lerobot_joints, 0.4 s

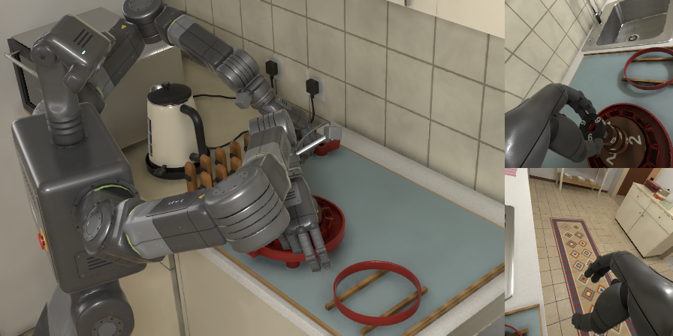R joints 142 53 -127 128 -80 115 -1, 329 -343 276, 26 -11 -96, -39 -92 0, 59, tips 15 10 125, 23 84 125, 6 83 126, -10 40 66, -22 39 59. L joints 117 32 -107 111 82 -53 59, 451 21 237, -4 -7 -100, -88 48 0, 36, tips 15 -20 124, 24 -71 125, 6 -72 125, -10 -43 56, -22 -42 51. Torso joints 379. Base. Camera -188 -1380 1186, 31 79 -53, 91 -40 -7
{"right_j1.pos": 141.9, "right_j2.pos": 52.9, "right_j3.pos": -127.2, "right_j4.pos": 127.7, "right_j5.pos": -80.2, "right_j6.pos": 115.1, "right_j7.pos": -1.5, "right_grip.pos": 61, "right_thumb_x.pos": 14.7, "right_thumb_y.pos": 9.9, "right_thumb_z.pos": 124.6, "right_index_x.pos": 23.3, "right_index_y.pos": 83.7, "right_index_z.pos": 125.5, "right_middle_x.pos": 6.0, "right_middle_y.pos": 83.1, "right_middle_z.pos": 125.8, "right_ring_x.pos": -10.0, "right_ring_y.pos": 40.2, "right_ring_z.pos": 65.6, "right_little_x.pos": -21.6, "right_little_y.pos": 38.9, "right_little_z.pos": 59.2, "left_j1.pos": 116.7, "left_j2.pos": 32.2, "left_j3.pos": -107.0, "left_j4.pos": 111.0, "left_j5.pos": 81.7, "left_j6.pos": -53.2, "left_j7.pos": 58.6, "left_grip.pos": 38, "left_thumb_x.pos": 14.7, "left_thumb_y.pos": -20.1, "left_thumb_z.pos": 124.4, "left_index_x.pos": 23.8, "left_index_y.pos": -70.7, "left_index_z.pos": 125.4, "left_middle_x.pos": 5.8, "left_middle_y.pos": -72.3, "left_middle_z.pos": 125.1, "left_ring_x.pos": -10.4, "left_ring_y.pos": -42.6, "left_ring_z.pos": 55.6, "left_little_x.pos": -22.1, "left_little_y.pos": -42.2, "left_little_z.pos": 50.8, "t1.pos": 379.1, "forward.pos": 0.0, "left.pos": 0.0, "turn_left.pos": 0.0}

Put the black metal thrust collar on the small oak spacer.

{"right_j1.pos": 141.9, "right_j2.pos": 52.9, "right_j3.pos": -127.2, "right_j4.pos": 127.7, "right_j5.pos": -80.2, "right_j6.pos": 115.1, "right_j7.pos": -1.5, "right_grip.pos": 61, "right_thumb_x.pos": 14.7, "right_thumb_y.pos": 10.2, "right_thumb_z.pos": 124.6, "right_index_x.pos": 23.3, "right_index_y.pos": 83.6, "right_index_z.pos": 125.5, "right_middle_x.pos": 6.0, "right_middle_y.pos": 82.8, "right_middle_z.pos": 125.8, "right_ring_x.pos": -10.1, "right_ring_y.pos": 40.2, "right_ring_z.pos": 65.6, "right_little_x.pos": -21.1, "right_little_y.pos": 39.0, "right_little_z.pos": 58.9, "left_j1.pos": 116.6, "left_j2.pos": 31.7, "left_j3.pos": -107.3, "left_j4.pos": 111.1, "left_j5.pos": 81.1, "left_j6.pos": -53.6, "left_j7.pos": 58.9, "left_grip.pos": 23, "left_thumb_x.pos": 15.8, "left_thumb_y.pos": -34.4, "left_thumb_z.pos": 122.2, "left_index_x.pos": 23.0, "left_index_y.pos": -63.9, "left_index_z.pos": 124.3, "left_middle_x.pos": 6.5, "left_middle_y.pos": -66.3, "left_middle_z.pos": 123.8, "left_ring_x.pos": -10.6, "left_ring_y.pos": -42.8, "left_ring_z.pos": 55.4, "left_little_x.pos": -21.6, "left_little_y.pos": -42.2, "left_little_z.pos": 50.6, "t1.pos": 379.2, "forward.pos": -0.1, "left.pos": -0.1, "turn_left.pos": 0.0}
